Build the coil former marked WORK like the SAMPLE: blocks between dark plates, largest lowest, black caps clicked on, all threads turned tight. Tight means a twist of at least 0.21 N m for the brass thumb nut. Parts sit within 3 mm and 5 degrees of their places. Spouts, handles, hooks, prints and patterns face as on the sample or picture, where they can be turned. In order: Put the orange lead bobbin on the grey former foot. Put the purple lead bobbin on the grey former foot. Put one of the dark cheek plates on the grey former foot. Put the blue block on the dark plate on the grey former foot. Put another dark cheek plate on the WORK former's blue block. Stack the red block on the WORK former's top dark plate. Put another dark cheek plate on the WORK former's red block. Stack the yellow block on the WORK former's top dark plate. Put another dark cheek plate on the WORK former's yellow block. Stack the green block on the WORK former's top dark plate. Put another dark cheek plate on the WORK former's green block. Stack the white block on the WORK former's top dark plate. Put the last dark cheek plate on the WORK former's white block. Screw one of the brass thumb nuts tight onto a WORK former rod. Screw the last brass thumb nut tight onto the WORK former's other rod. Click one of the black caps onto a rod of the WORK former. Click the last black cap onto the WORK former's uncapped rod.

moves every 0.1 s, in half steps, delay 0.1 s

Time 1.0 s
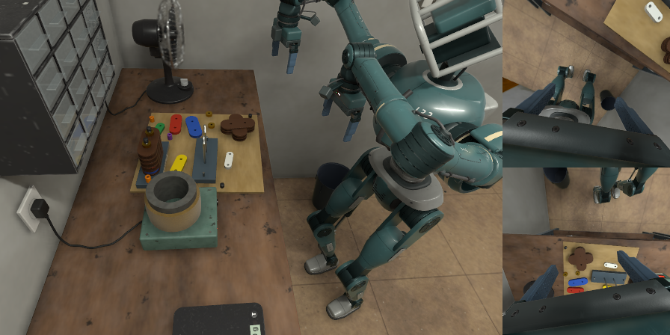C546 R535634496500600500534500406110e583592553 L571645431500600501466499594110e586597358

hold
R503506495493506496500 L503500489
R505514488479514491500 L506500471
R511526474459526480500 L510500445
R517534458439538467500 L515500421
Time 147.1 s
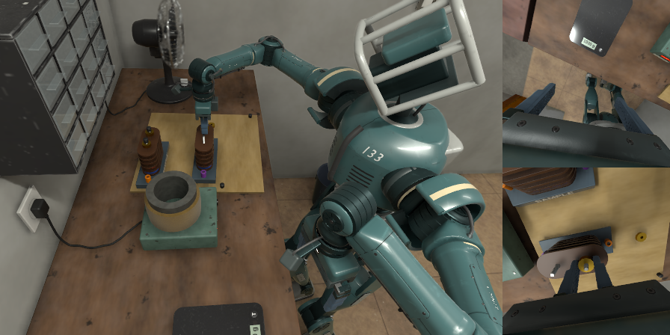C546 R473679461500600500515500599026e526631515 L540645317500600500470499596110e589618268

R500502500499606503500
R500502500498606501500
R500502500498608501500
R500502500498608501500
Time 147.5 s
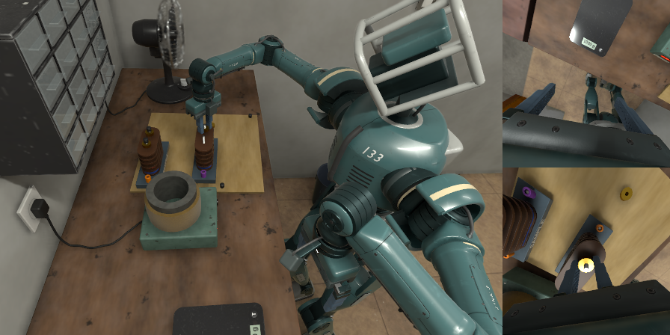C546 R473679461500600500586500551026e526631515 L540645317500600501470499595110e589618268

R500502500498606501500
R500502500498606501500e500494500 Le500500500
R500502500500602500500
R500502500500574500500
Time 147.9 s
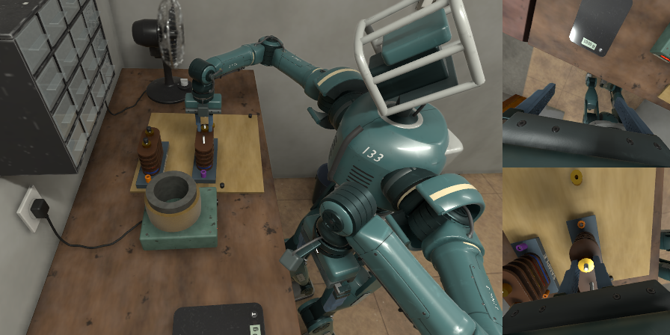C546 R473679461500600500597500476026e526631515 L540645317500600500470499595110e589618268

R500502500500544500510
R500502500500520500508
hold
hold
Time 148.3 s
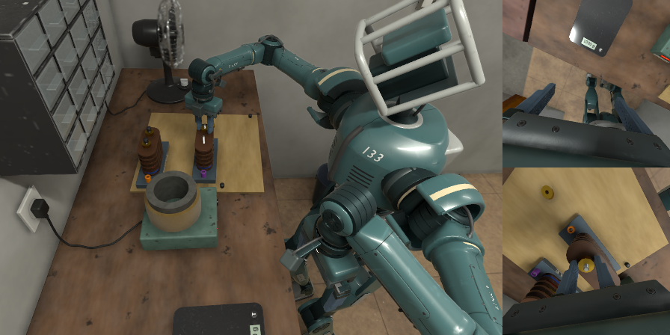C546 R473680461500600500590500457034e526631515 L540645317500600500470500595110e589618268

hold
hold
R500498500500456500500
R500498500500410500500
R500500500500392500500
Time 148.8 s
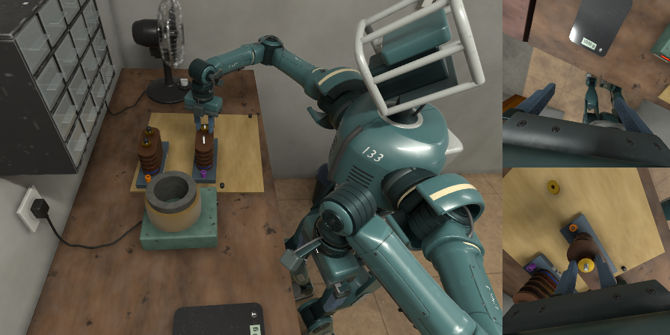C546 R473679461500600500600500498034e526631515 L540645317500600500470500595110e589618268

R500500500500392500500
R500500500500392500500
R500500500500390500500e501494502 Le502500499
R500500500500390500500
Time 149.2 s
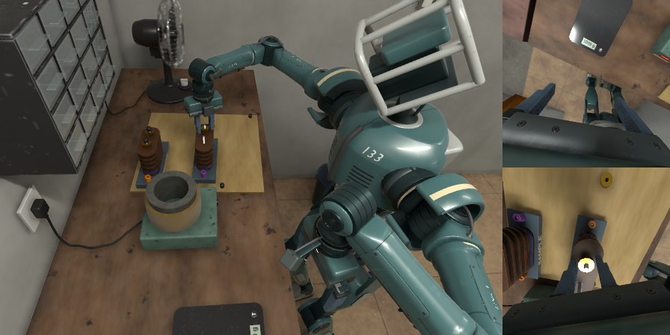C546 R473679461500600500577500563034e526631515 L540645317500600500470500596110e589618268

R500500500501392502500
R500500500500392500500
R500500500500392500500
R500500500500392500500
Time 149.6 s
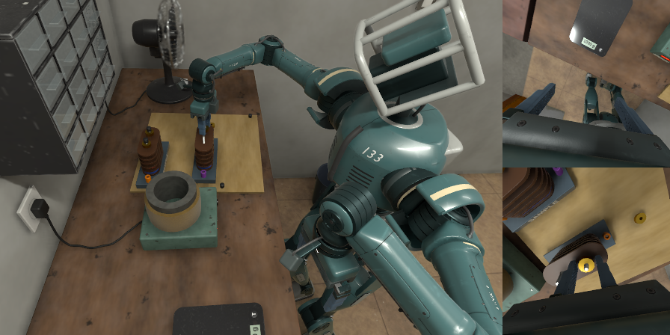C546 R473679461500600500498500600034e526631515 L540645317500600501470499595110e590618268

R500500500502392499500
R498500501502390499500
R498500501500390500500e499496503
R500500500500392500500 Le497506499
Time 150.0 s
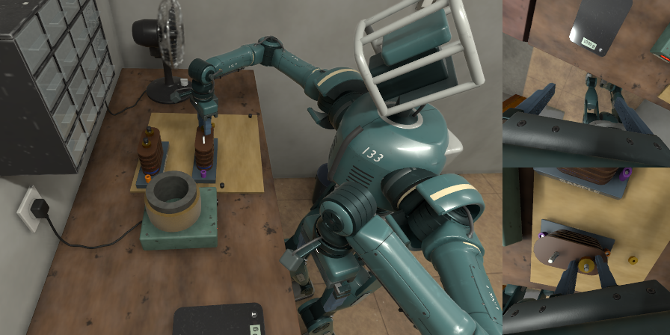C546 R473679461500600500427500568034e526631515 L540645317500600500470499596110e590617268

R502500499500392500500
R500500500500392500500
R500500500500392500500e501496502
R501500502500390500500
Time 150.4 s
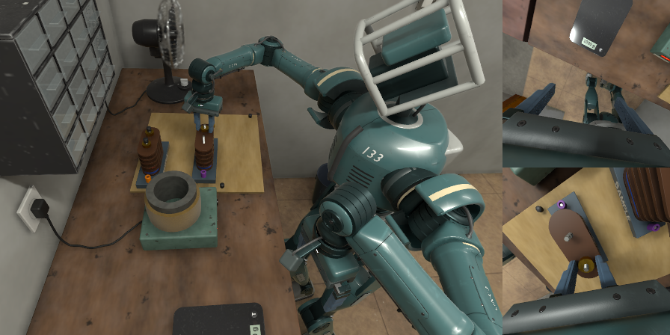C546 R473679461500600500400500505034e526631515 L540645317500600500470500595110e589618268

R500500500500390500500
R500500500502392499500
R500500500502392499500
R500500500500392500500
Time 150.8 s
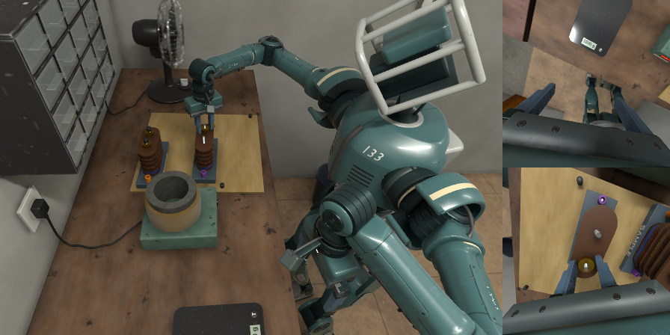C546 R473679461500600500428500431034e526632515 L540645317500600500470500596110e589618268

R500500500500392500500e501494502 Le500502500
R500500500500392500500
R500500500500398500500
R500500500500436500500
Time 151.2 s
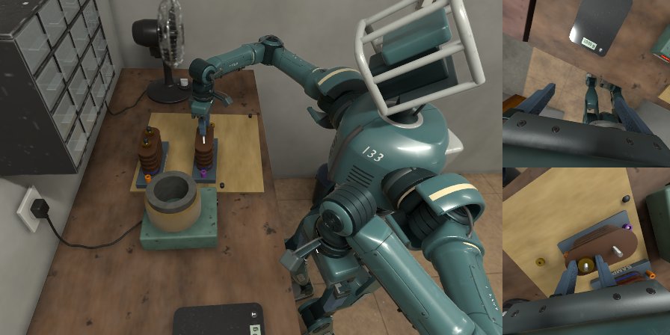C546 R473679461500600500498500400034e526631515 L540645317500600500470500595110e589618268

R500500500500476500500
hold
R500500500502500499466
hold
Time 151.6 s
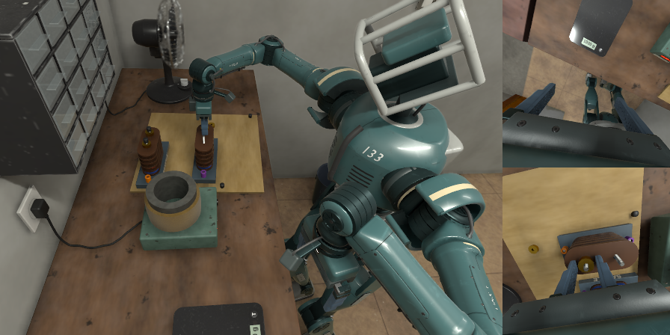C546 R473679461500600500509500400034e526631515 L540645317500600500470500595110e589618268

hold
hold
R500500500498508501500
R500500500498544501500
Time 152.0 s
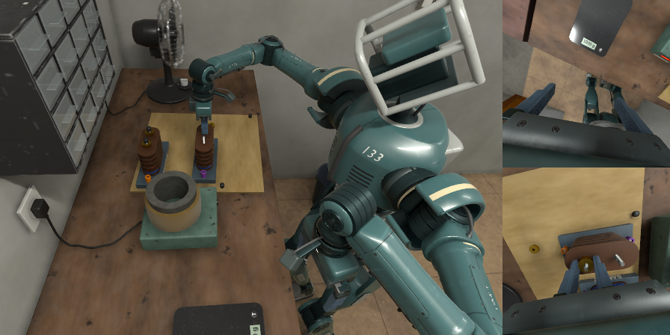C546 R473679461500600500506500400026e526631515 L540645317500600500470500595110e589618268

R500502500500584500500
R500502500498602501500
R500502500498606501500
R500502500498606501500
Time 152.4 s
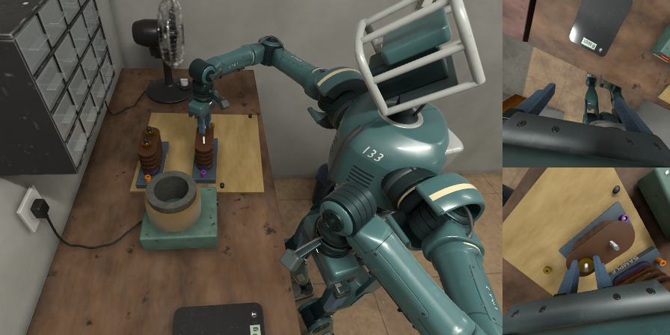C546 R473679461500600500434500425026e526632515 L540645317500600500470499595110e589618268

R500502500498606501500e500494500 Le502500499
R500502500498608501500
R500502500498608501500
R500502500501606502500
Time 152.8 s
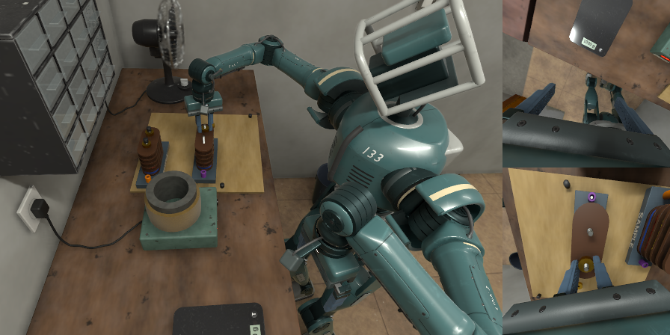C546 R473679461500600500400500494026e526631515 L540645317500600501470499595110e589618268

R500502500501606502500
R500502500499606503500
R500502500499606503500
R500502500500606500500
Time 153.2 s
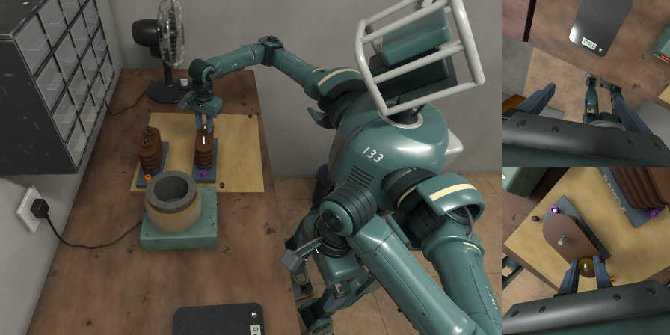C546 R473679461500600500419500559026e526632515 L540645317500600500470500595110e589618268

R500502500500606500500e500494500 Le500500500
R500502500500608500500
R500502500500608500500
R500502500500606500500
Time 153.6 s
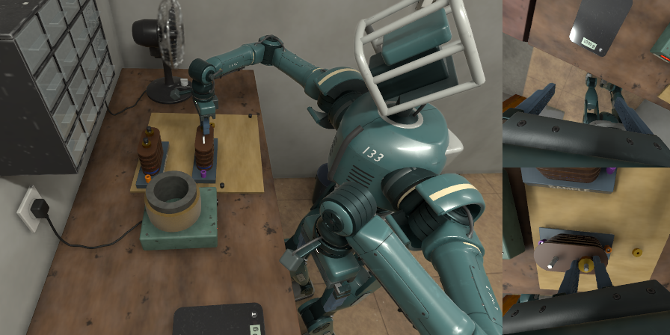C546 R473679461500600500485500599026e526631515 L540645317500600500470500595110e589618268

R500502500498606501500
R500502500498608501500
R500502500500606500500
R500502500500606500500
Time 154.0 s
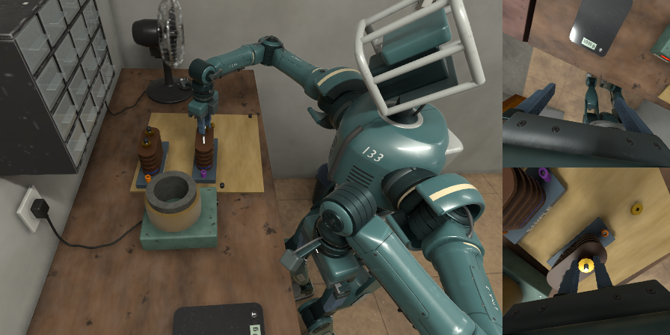C546 R473679461500600500560500580026e526632515 L540645317500600500470500595110e589618268

R500502500498606501500e503494501 Le502500499
R500502500499608503500
R500502500501608502500
R500502500500606500500
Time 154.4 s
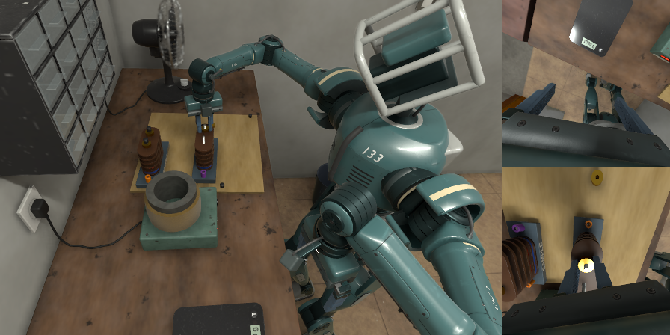C546 R473680461500600500599500514026e526631515 L540645317500600501470499595110e589618268

R500502500498600501500
R500502500498574501500
R500500500500544500510
R500500500500520500508
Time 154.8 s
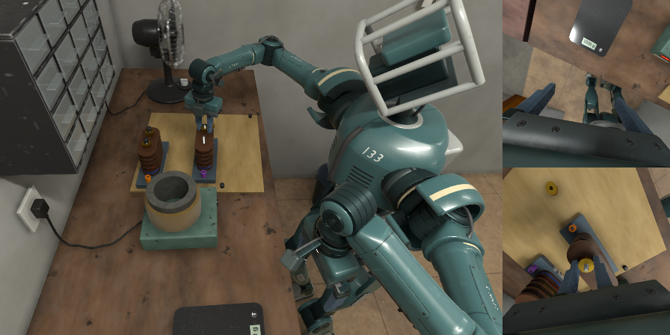C546 R473680461500600500592500460030e526631515 L540645317500600500470500595110e589618268

hold
hold
hold
hold
R500500500500456500500
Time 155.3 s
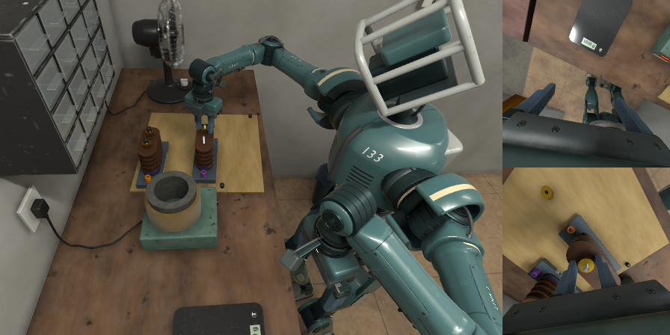C546 R473680461500600500590500457034e526631515 L540645317500600500470500595110e589618268

R500500500500410500500
R500500500500392500500e498496501
R500500500500392500500
R500500500501392502500
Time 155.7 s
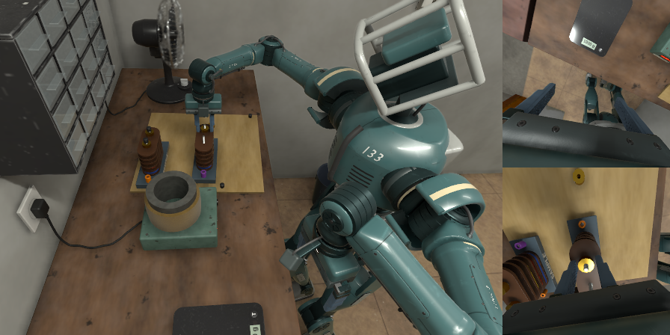C546 R473679461500600500596500527034e526631515 L540645317500600501470499596110e589617268

R500502500503390501500
R498500501502392499500
R500500500500392500500
R500500500500392500500e501494502 Le500502500
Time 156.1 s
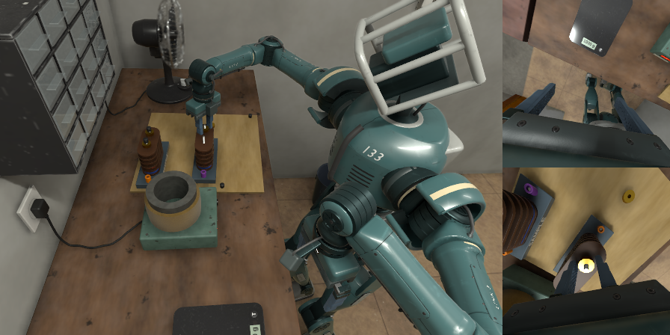C546 R473680461500600500547500588034e526632515 L540645317500600501470500595110e589618268

R500500500500392500500
R500498500500390500500
R500500500502390499500
R500500500502392499500
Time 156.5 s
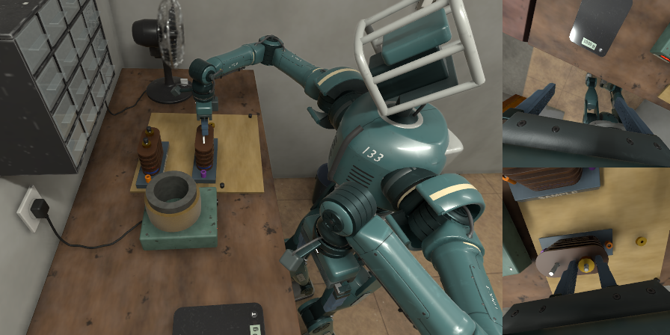C546 R473680461500600500468500595034e526631515 L540645317500600500470500595110e589618268

R500500500500392500500
R500500500500392500500
R500500500500390500500
R500500500500392500500e498496501
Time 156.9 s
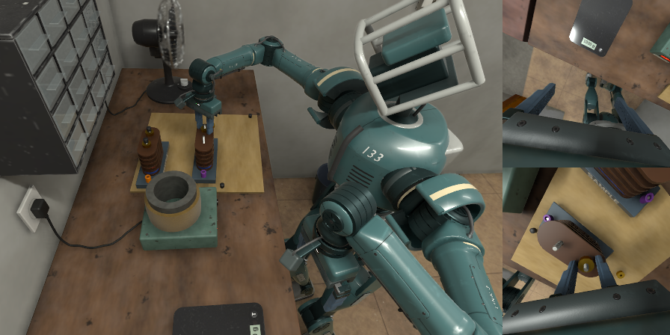C546 R473680461500600500406500534034e526632515 L540645317500600500470500595110e589618268

R500500500502392499500
R500500500502392499500
R500500500500390500500
R500500500500390500500
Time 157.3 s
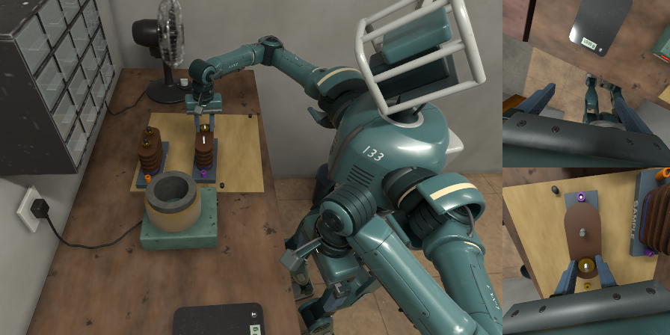C546 R473680461500600500406500465034e526632515 L540645317500600501470500596110e589618268

R500500500500392500500
R500500500500392500500e500494500 Le500502500
R500500500502392499500
R500500500502392499500
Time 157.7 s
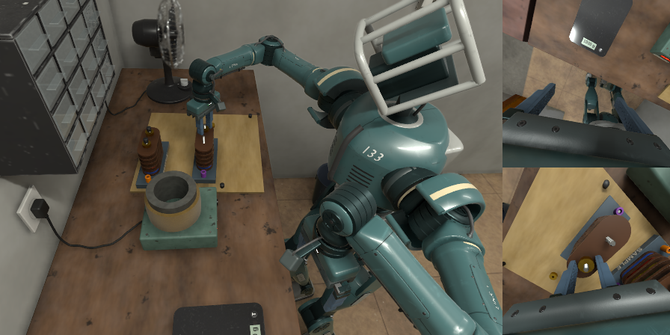C546 R473680461500600500470500405034e526631515 L540645317500600500470500595110e589618268

R500500500500398500500
R500500500500436500500
R500500500500476500500
hold
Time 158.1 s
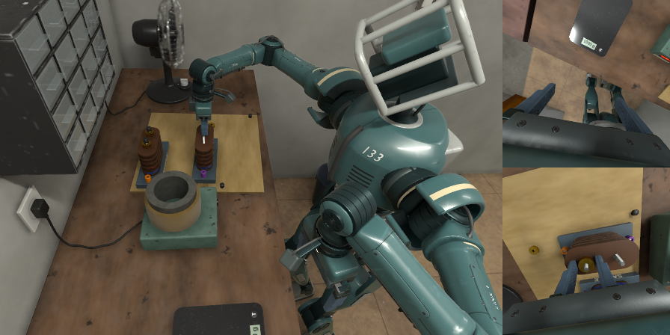C546 R473680461500600500509500400034e526631515 L540645317500600500470500595110e589618268

R500500500500500500466
hold
hold
hold
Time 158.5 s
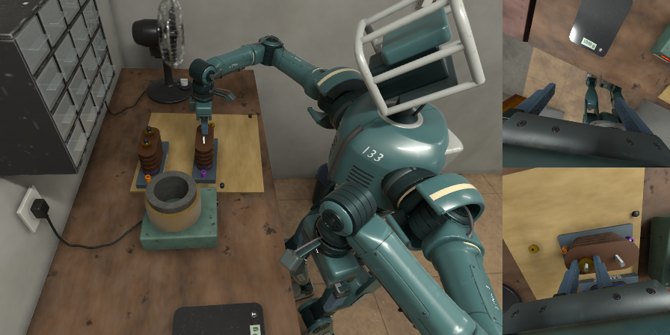C546 R473680461500600500509500400026e526631515 L540645317500600500470500595110e589618268

R500500500500508500500
R500500500500546500500
R500502500500584500500
R500502500500602500500
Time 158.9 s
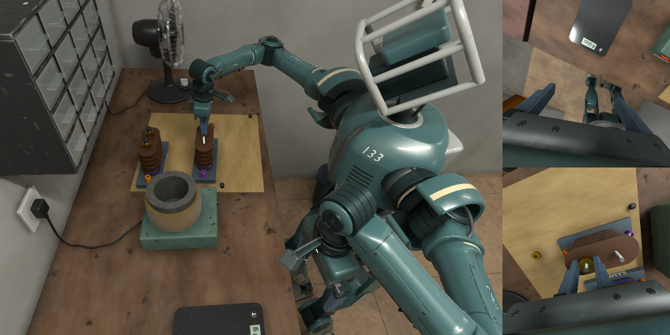C546 R473680461500600500477500403026e526632515 L540645317500600500470500595110e589618268

R500502500498606501500
R500502500498606501500e500494500 Le502500499
R500502500498606501500
R500502500498608501500
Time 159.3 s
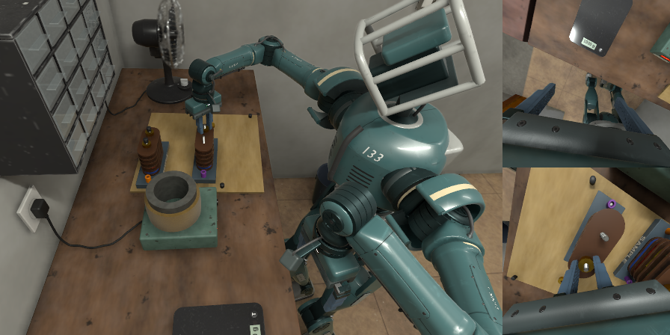C546 R473680461500600500410500456026e526631515 L540645317500600501470499595110e590618268

R500502500498608501500
R500502500498606501500
R500502500500606500500
R500502500500606500500
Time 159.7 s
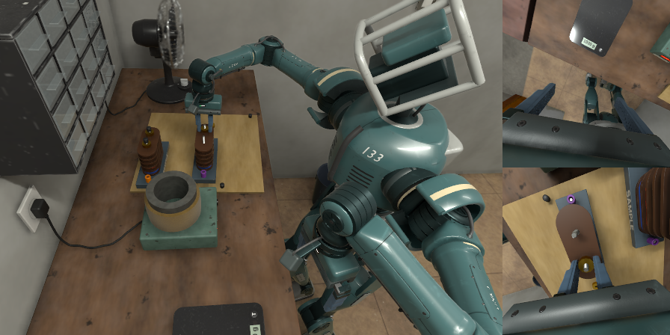C546 R473680461500600500403500523026e526632515 L540645317500600501470499595110e589618268

R500502500500606500500e498496501
R500502500500606500500 Le497506499
R500502500501608502500
R500502500500608500500
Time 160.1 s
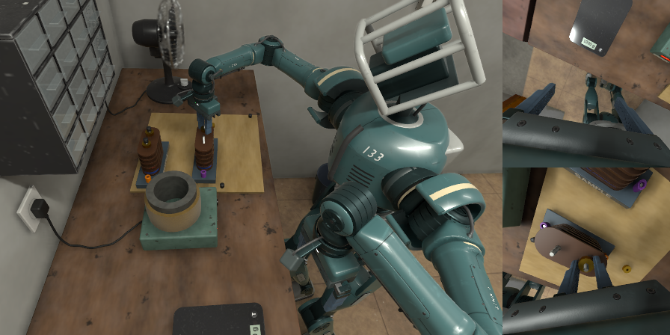C546 R473680461500600500457500590026e526632515 L540645317500600500470500596110e589618268

R500502500500606500500
R500502500500606500500e500494500 Le502500499
R500502500500606500500
R500502500501608502500
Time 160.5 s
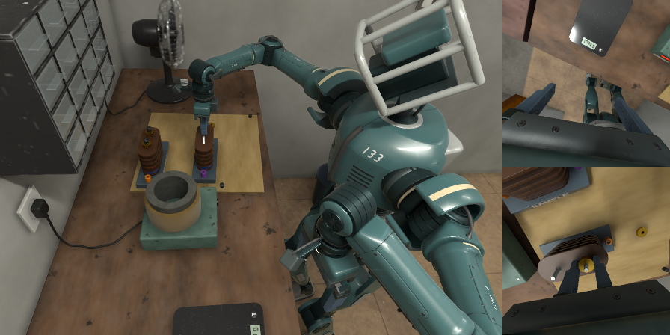C546 R473680461500600500524500597026e526631515 L540645317500600501470499595110e589618268

R500502500501608502500
R500502500498606501500
R500502500498606501500
R500502500498606501500
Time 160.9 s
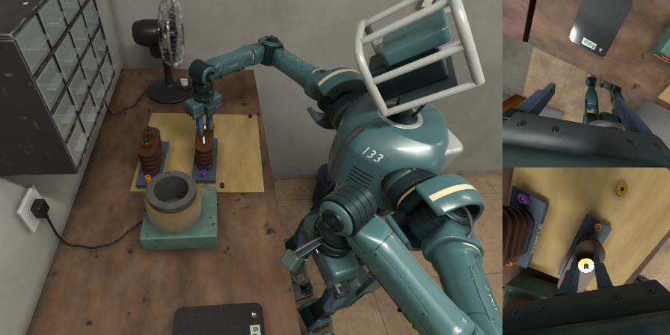C546 R473680461500600500586500551026e526631515 L540645317500600500470499595110e589618268

R500500500498608501500e501496502
R500500500500608500500
R500502500501602502500
R500500500501574502500
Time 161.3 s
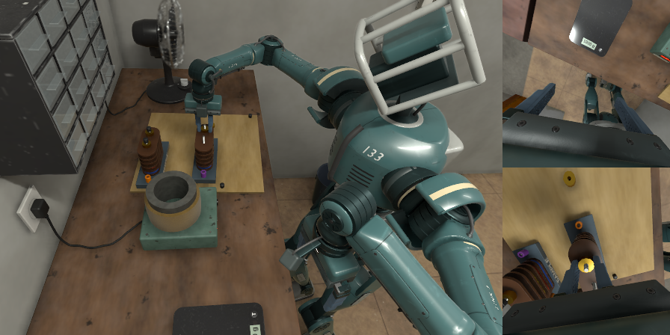C546 R473680461500600500597500476026e526631515 L540645317500600501470499596110e589618268

R500500500500544500510
R500500500500520500508
hold
hold
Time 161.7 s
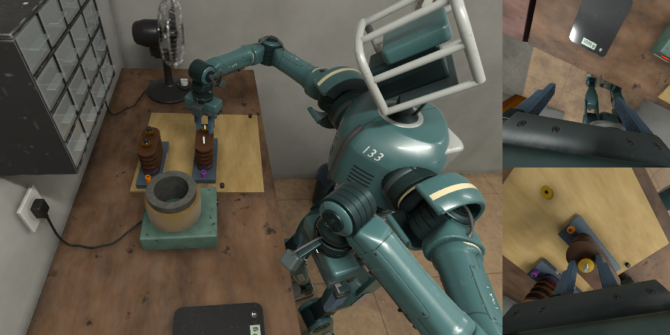C546 R473680461500600500590500457034e526631515 L540645317500600500470500595110e589618268

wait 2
R500500500500456500500
R500500500500410500500
R500500500500392500500
R500500500500392500500e501494502 Le500502500
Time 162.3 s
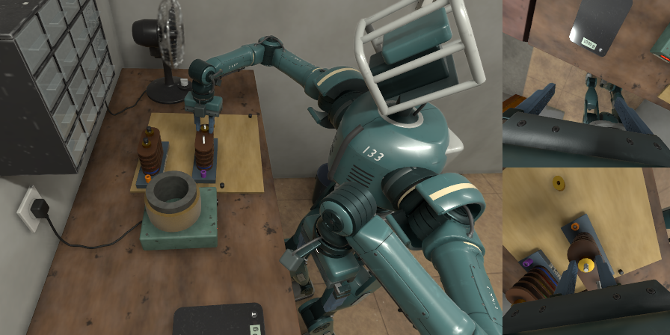C546 R473680461500600500600500498034e526632515 L540645317500600500470500595110e589618268

R500500500500392500500
R500500500500392500500
R500500500500392500500
R500500500500392500500
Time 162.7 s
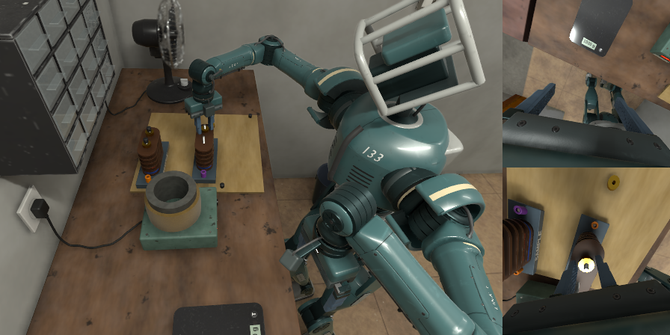C546 R473680461500600500571500570034e526631515 L540645317500600500470500595110e589618268

R500500500502392499500
R500500500501390502500
R500500500500390500500
R500500500500392500500e500494500 Le502500499
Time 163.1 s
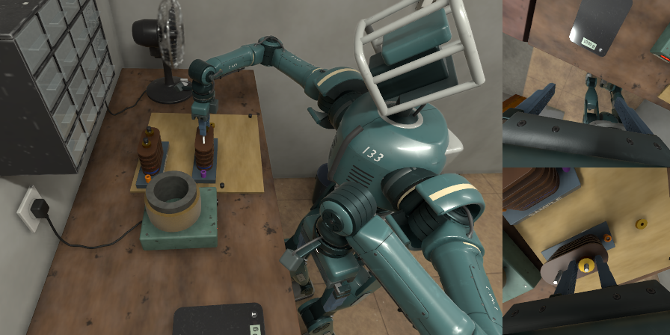C546 R473680461500600500498500600034e526632515 L540645317500600500470500595110e589618268

R498500501500392500500
R500498500500392500500
R500500500502392499500
R500500500500390500500
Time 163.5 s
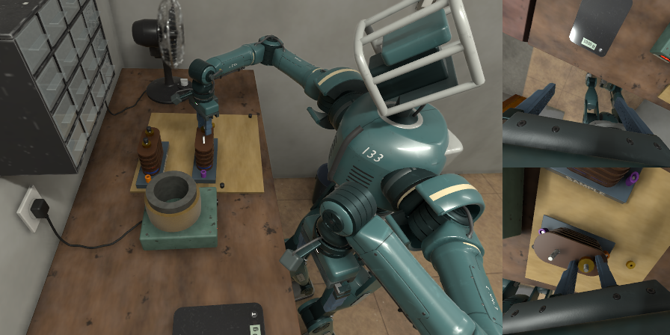C546 R473680461500600500427500568034e526631515 L540645317500600501470499595110e589618268

R500500500500390500500
R500500500500392500500
R500500500500392500500e498496501
R500500500500392500500
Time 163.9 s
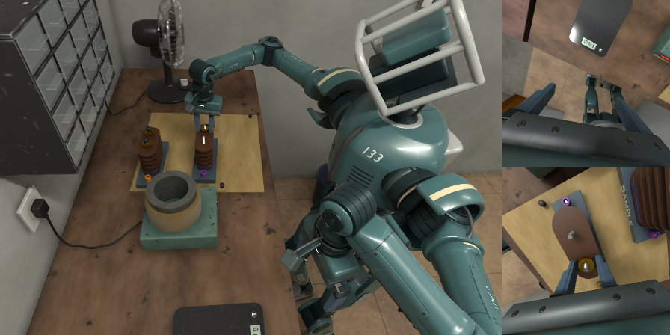C546 R473680461500600500400500494034e526631515 L540645317500600500470500595110e589618268

R500500500500392500500
R500502500502392499500
R500500500502390499500
R500500500500390500500
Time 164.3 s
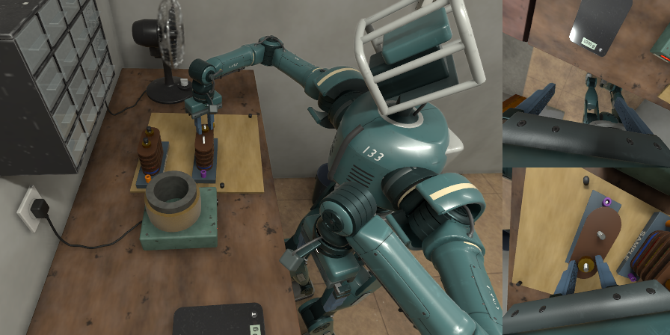C546 R473680461500600500435500424034e526632515 L540645317500600500470500596110e589618268

R500500500500392500500e503494501 Le500502500
R500500500500400500500
R500500500500436500500
hold
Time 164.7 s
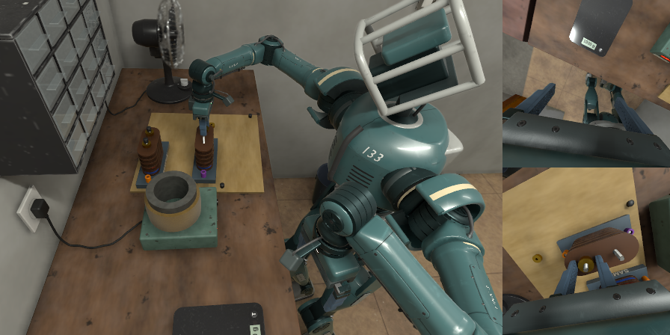C546 R473680461500600500507500400034e526631515 L540645317500600500470500595110e589618268

hold
R500498500500500500466
hold
hold
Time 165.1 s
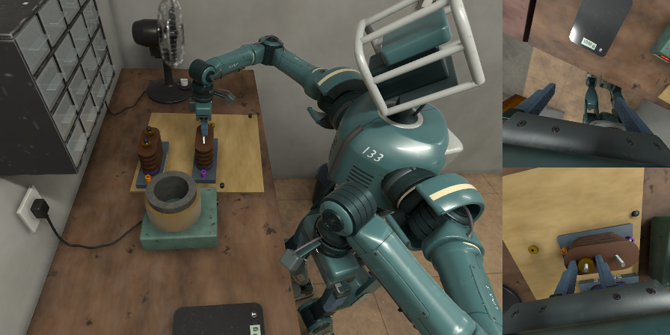C546 R473680461500600500508500400027e526631515 L540645317500600500470500595110e589618268

hold
R500500500500508500500
R500500500500546500500
R500502500500586500500
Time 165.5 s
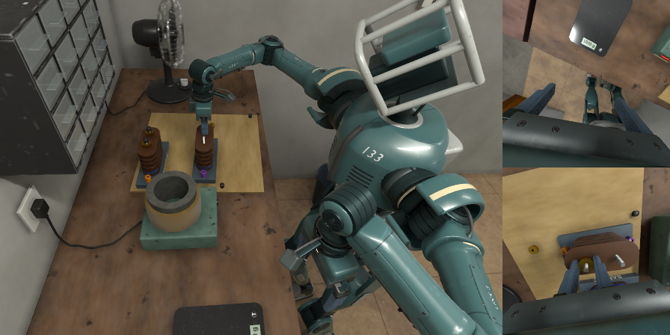C546 R473680461500600500502500400026e526631515 L540645317500600500470500595110e589618268

R500502500500604500500
R500502500500608500500
R500502500500608500500
R500502500500608500500
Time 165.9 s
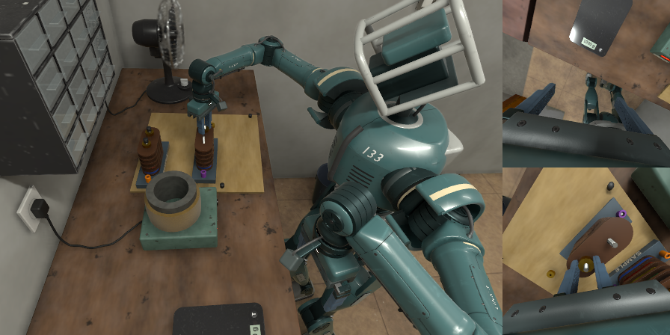C546 R473680461500600500433500426026e526632515 L540645317500600500470500595110e589618268

R500502500500610500500e501496502
R500502500501610502500
R500502500501610502500
R500502500499610503500
